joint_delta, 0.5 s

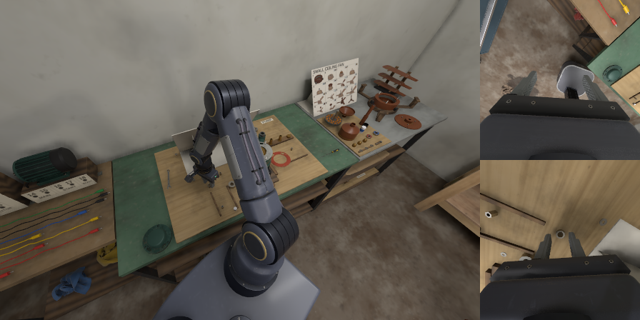R joints 6 47 -10 105 -28 27 -87, 444 -274 44, 0 0 -100, 99 17 0, 34. L joints -34 32 -77 86 16 73 -26, 436 400 324, 0 -1 -100, 26 -96 1, 92. Torso joints 565. Base. Head -46 52. Camera 26 -55 793, 43 -45 -78, -72 -69 0

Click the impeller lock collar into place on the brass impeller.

R503528494494493475507500 L500500500501500500500500 B500500500
